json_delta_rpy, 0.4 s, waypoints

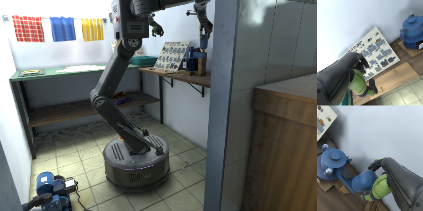R 569 -29 1047, 1 -1 -100, 90 44 0, 69, tips 15 5 125, 24 89 126, 6 89 125, -10 41 65, -22 40 59. L 346 339 1064, 0 0 -100, -99 -15 0, 20, tips 17 -23 106, 17 -71 107, 6 -44 74, -9 -40 66, -22 -39 60. Base. Camera -316 -1296 1027, 35 88 -32, 93 -38 -3

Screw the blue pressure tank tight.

{"right": {"position": {"x": 0.4, "y": 3.9, "z": -0.5}, "rotation": {"roll": 0.4, "pitch": 0.5, "yaw": 38.0}, "thumb": {"thumb_x": 0.0, "thumb_y": 0.2, "thumb_z": 0.0}, "index": {"index_x": -0.1, "index_y": 0.7, "index_z": 0.0}, "middle": {"middle_x": 0.0, "middle_y": 0.7, "middle_z": -0.1}, "ring": {"ring_x": 0.0, "ring_y": 0.1, "ring_z": 0.8}, "little": {"little_x": 0.0, "little_y": -1.0, "little_z": 0.7}}, "left": {"position": {"x": 0.1, "y": 0.6, "z": -0.5}, "thumb": {"thumb_x": 0.0, "thumb_y": -0.2, "thumb_z": 0.0}, "middle": {"middle_x": 0.0, "middle_y": 0.3, "middle_z": -0.5}, "ring": {"ring_x": 0.0, "ring_y": 0.0, "ring_z": 0.1}, "little": {"little_x": 0.1, "little_y": 0.0, "little_z": 0.1}}, "base": {"forward": 0.0, "left": -0.1, "turn_left": 0.0}}
